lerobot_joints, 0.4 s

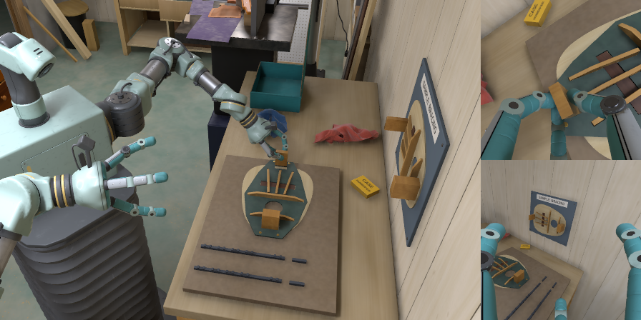R joints 82 27 -48 139 -150 72 -38, 408 69 460, 46 88 -7, 82 -46 -33, 142, tips 0 -82 147, 71 41 147, -71 41 147. L joints 89 128 -111 122 -143 39 -51, 245 650 84, 61 33 -72, 52 -85 5, 10, tips 0 17 147, 8 -9 143, -7 -9 144. Torso joints 392. Base. Camera 962 -255 1033, -54 54 -65, 71 71 0
{"right_j1.pos": 81.9, "right_j2.pos": 27.4, "right_j3.pos": -48.3, "right_j4.pos": 138.9, "right_j5.pos": -150.0, "right_j6.pos": 71.8, "right_j7.pos": -37.7, "right_grip.pos": 100, "right_thumb_x.pos": 0.0, "right_thumb_y.pos": -81.8, "right_thumb_z.pos": 146.7, "right_index_x.pos": 70.7, "right_index_y.pos": 40.8, "right_index_z.pos": 146.7, "right_middle_x.pos": -70.7, "right_middle_y.pos": 40.8, "right_middle_z.pos": 146.7, "left_j1.pos": 89.1, "left_j2.pos": 127.6, "left_j3.pos": -111.0, "left_j4.pos": 121.9, "left_j5.pos": -142.8, "left_j6.pos": 39.2, "left_j7.pos": -50.8, "left_grip.pos": 7, "left_thumb_x.pos": 0.0, "left_thumb_y.pos": 16.6, "left_thumb_z.pos": 146.5, "left_index_x.pos": 7.9, "left_index_y.pos": -8.5, "left_index_z.pos": 143.5, "left_middle_x.pos": -6.6, "left_middle_y.pos": -8.5, "left_middle_z.pos": 143.6, "t1.pos": 392.3, "forward.pos": 0.0, "left.pos": 0.0, "turn_left.pos": 0.0}

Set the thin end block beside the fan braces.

{"right_j1.pos": 81.9, "right_j2.pos": 27.4, "right_j3.pos": -48.3, "right_j4.pos": 138.9, "right_j5.pos": -150.1, "right_j6.pos": 71.9, "right_j7.pos": -37.7, "right_grip.pos": 100, "right_thumb_x.pos": 0.0, "right_thumb_y.pos": -81.8, "right_thumb_z.pos": 146.7, "right_index_x.pos": 70.7, "right_index_y.pos": 40.8, "right_index_z.pos": 146.8, "right_middle_x.pos": -70.7, "right_middle_y.pos": 40.8, "right_middle_z.pos": 146.8, "left_j1.pos": 89.6, "left_j2.pos": 127.3, "left_j3.pos": -112.6, "left_j4.pos": 120.7, "left_j5.pos": -142.1, "left_j6.pos": 37.0, "left_j7.pos": -51.0, "left_grip.pos": 0, "left_thumb_x.pos": 0.0, "left_thumb_y.pos": 5.8, "left_thumb_z.pos": 141.2, "left_index_x.pos": 3.9, "left_index_y.pos": -2.6, "left_index_z.pos": 139.8, "left_middle_x.pos": -2.3, "left_middle_y.pos": -1.7, "left_middle_z.pos": 139.7, "t1.pos": 392.3, "forward.pos": 0.0, "left.pos": 0.0, "turn_left.pos": 0.0}
